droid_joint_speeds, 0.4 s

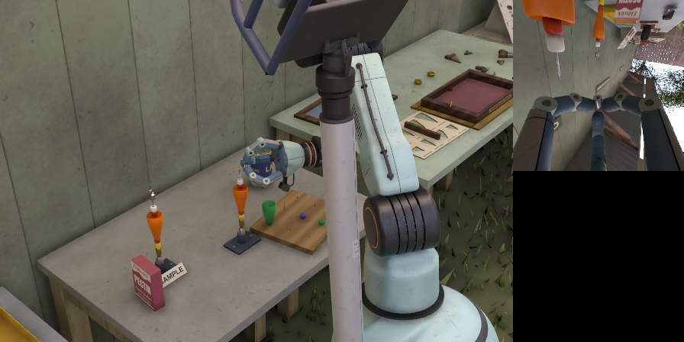R joints 31 38 119 83 99 131, 431 12 271, 36 93 6, -86 31 42, 11, tips 0 -14 132, 12 6 132, -11 6 131. Torso joints 287. Base. Camera -665 917 1119, 65 -56 -52, -66 -75 -2

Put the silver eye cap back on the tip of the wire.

[-0.02, 0.07, -0.20, 0.04, 0.01, 0.13, 1.00, 0.000, 0.000, 0.000, 0.000, 0.000, 0.000, 0.000, 0.000, 0.000, 0.000, 0.000, 0.000, 0.000]
